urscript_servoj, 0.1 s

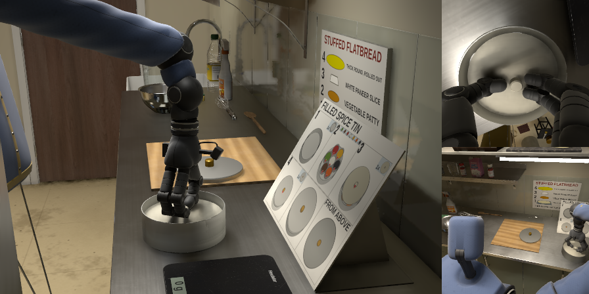R joints 129 36 -132 107 -71 23 -106, 745 -295 54, -3 -10 -99, -20 -97 10, 29, tips 0 -27 158, 15 24 160, -15 25 161. Torso joints 583. Base. Camera 983 -1384 560, -13 94 -30, 99 13 -1
servoj([2.2500, 0.6206, -2.3097, 1.8598, -1.2436, 0.4068, -1.8538])
rq_move(207)
set_thumb([0.000, -0.027, 0.158])
set_index([0.015, 0.024, 0.160])
set_middle([-0.015, 0.025, 0.161])
set_torso([0.583])
set_base([0.000, 0.000, 0.0000])

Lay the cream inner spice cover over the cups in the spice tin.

rq_move(195)
set_thumb([0.000, -0.032, 0.159])
set_index([0.015, 0.026, 0.160])
set_middle([-0.015, 0.026, 0.160])
